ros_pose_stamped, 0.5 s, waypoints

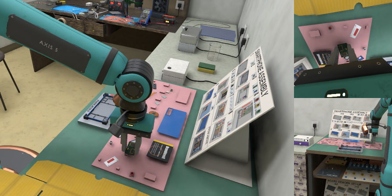R 601 123 41, 0 0 -100, -100 -10 0, 27. Camera 749 -311 523, -21 81 -55, 95 31 9
pose: {position: {x: 0.6008, y: 0.1234, z: 0.0405}, orientation: {x: 0.741, y: -0.671, z: 0.000, w: 0.002}}
gripper: {position: 0.0272}

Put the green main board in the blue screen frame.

pose: {position: {x: 0.5150, y: 0.2481, z: 0.0483}, orientation: {x: 0.953, y: -0.301, z: -0.001, w: 0.002}}
gripper: {position: 0.0251}
